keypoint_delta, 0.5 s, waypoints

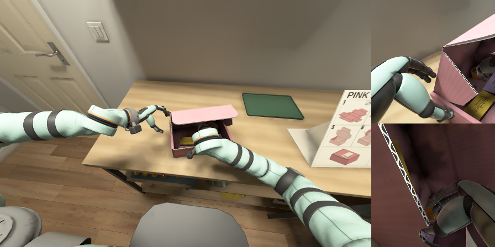R 90 472 304, 38 91 17, -23 -8 97, 26, tips 12 20 105, 18 59 105, 3 58 106. L -87 365 300, 54 84 4, -27 22 -94, 60, tips 13 -3 104, 18 -75 106, 3 -76 106. Base. Head 6 44. Camera 509, -1 78 63, 100 1 0

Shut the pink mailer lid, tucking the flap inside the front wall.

R501503501496503475496504502t500495500i500506500m500506500 L500500500499501496501500505t500500500i499501500m500499500 B500500500
